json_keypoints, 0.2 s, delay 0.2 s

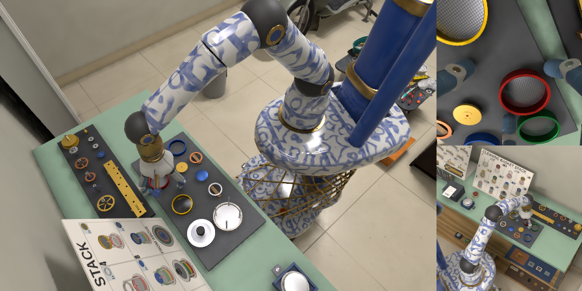R 557 125 27, 0 0 -100, 80 -61 0, 82, tips 0 -49 147, 42 25 147, -42 25 147. Camera 484 521 737, -13 -55 -83, -96 27 -3
{"arm": {"points": [556.6, 125.6, 147.3, 516.3, 156.3, 27.2, 597.3, 94.7, 27.4], "thumb": [0.0, -48.6, 146.7], "index": [42.5, 24.7, 146.8], "middle": [-42.2, 24.7, 146.7]}}

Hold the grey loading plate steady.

{"arm": {"points": [559.9, 122.5, 147.0, 526.9, 153.1, 26.9, 593.2, 91.8, 27.1], "thumb": [0.0, -42.6, 145.7], "index": [35.5, 20.6, 145.8], "middle": [-35.3, 20.6, 145.7]}}
